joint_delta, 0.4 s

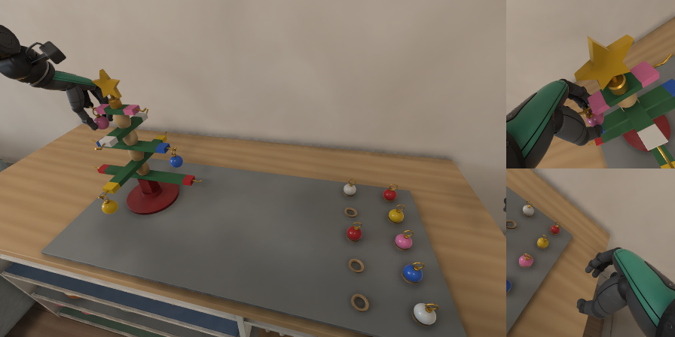R joints 56 82 -44 113 67 -63 33, 519 -359 185, 0 1 -100, 100 0 0, 48, tips 15 15 124, 24 78 126, 6 78 125, -10 40 66, -22 39 59. L joints 65 60 -17 65 65 -84 -10, 583 539 266, 0 -9 -100, -100 -2 0, 28, tips 15 -25 125, 24 -68 125, 6 -67 125, -10 -42 56, -22 -42 51. Torso joints 222. Base. Head 14 30. Camera 154 22 524, 76 21 -62, 24 -97 -4

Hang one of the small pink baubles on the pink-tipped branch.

R500500500500500500500501t500500500i500500500r500500500l500500500 L526496495471494492480507t500503500i500496500m500496500r500501501l500500500 B500500500 E499500
